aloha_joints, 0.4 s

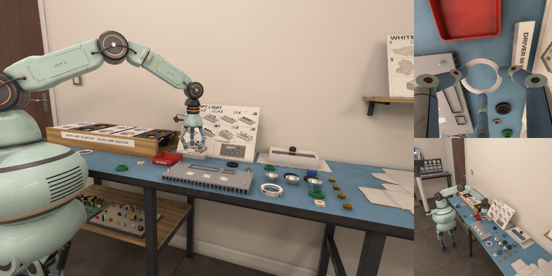R joints 138 63 63 6 59 -14, -511 -438 893, 0 0 -100, -60 -80 0, 56, tips 0 -36 146, 32 17 146, -31 17 146. Torso joints 273. Base. Camera -854 478 1150, 28 -93 -22, -96 -29 3
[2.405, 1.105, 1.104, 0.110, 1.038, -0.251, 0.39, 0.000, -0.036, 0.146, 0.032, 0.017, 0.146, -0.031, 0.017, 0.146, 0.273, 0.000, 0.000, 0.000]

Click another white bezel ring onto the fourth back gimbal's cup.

[2.296, 0.986, 1.226, 0.122, 1.034, -0.272, 0.29, 0.000, -0.029, 0.144, 0.021, 0.012, 0.143, -0.019, 0.011, 0.143, 0.273, 0.000, 0.000, 0.000]
